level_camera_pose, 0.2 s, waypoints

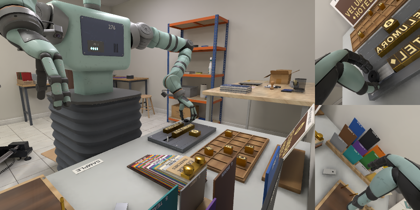R -181 54 298, 0 100 0, 76 0 -65, 81, tips 13 -10 103, 18 89 104, 3 90 105. L 145 264 847, -1 100 0, -84 0 55, 31, tips 13 -17 105, 20 -61 106, 6 -61 105. Base. Camera 303, 0 22 98, 100 0 0
R455513325500600500576500435081t500500500i500500500m500500500 L536566462499600500416500555031t500500500i500500500m500500500 B500500500

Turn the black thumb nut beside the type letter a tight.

R455513324 L536566462500600500401500512031
